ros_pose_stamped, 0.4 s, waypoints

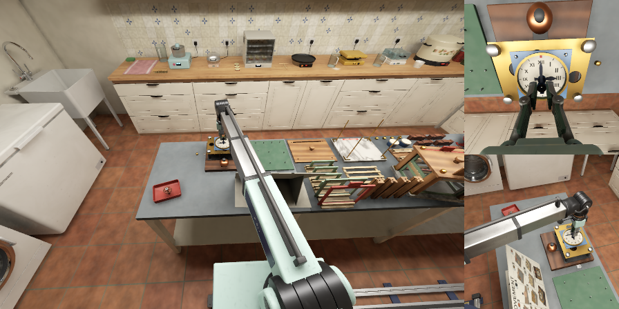R 865 187 154, 0 0 -100, 0 100 0, 17. Base. Head -2 48. Camera 34 167 900, 67 -3 -74, -4 -100 0
pose: {position: {x: 0.8647, y: 0.1873, z: 0.1535}, orientation: {x: 0.000, y: 1.000, z: 0.000, w: 0.000}}
gripper: {position: 0.0167}
base: {forward: 0.0000, left: 0.0000, turn_left: 0.000}
head: {pan: -0.043, tilt: 0.831}

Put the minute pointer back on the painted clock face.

pose: {position: {x: 0.8648, y: 0.1873, z: 0.1434}, orientation: {x: 0.000, y: 1.000, z: -0.001, w: -0.002}}
gripper: {position: 0.0000}
base: {forward: 0.0000, left: -0.0007, turn_left: 0.000}
